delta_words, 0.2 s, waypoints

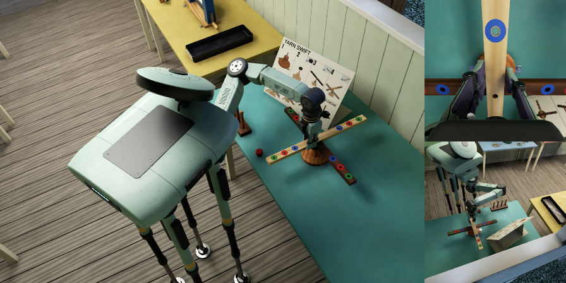R 245 1193 982, 0 100 0, -40 0 92, 31. Base. Camera 1317, -10 75 65, 99 14 0

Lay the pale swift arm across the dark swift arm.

R down 5 tipaway 0 close 13 B500500500
